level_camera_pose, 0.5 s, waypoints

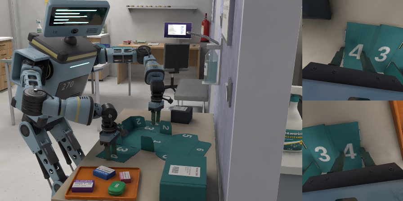R -175 657 1375, 4 100 6, -34 7 -94, 47. L 33 657 1836, -3 100 -6, -48 -6 -88, 48. Base. Camera 672, 0 28 96, 100 -1 0
R456664594504600506466507406047 L508664709497600494452494412048 B500500500

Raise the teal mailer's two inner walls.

R457663596513599505467509406046 L508663708504599488452492413046
